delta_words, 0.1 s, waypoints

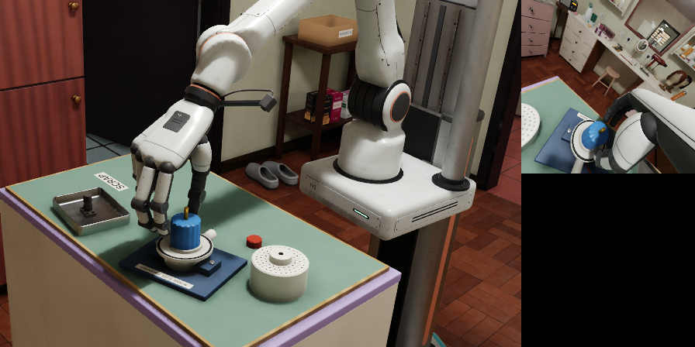R -101 563 1030, 0 100 1, -59 0 -81, 62, tips 21 24 177, 34 108 178, 9 108 178, -14 57 94, -30 56 85. Base. Camera 671, 3 42 91, 100 -8 0

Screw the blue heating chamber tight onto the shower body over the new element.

R left 25 up 3 near 5 ccw 2 open 1t500500500r500500500l500500500 B500500500
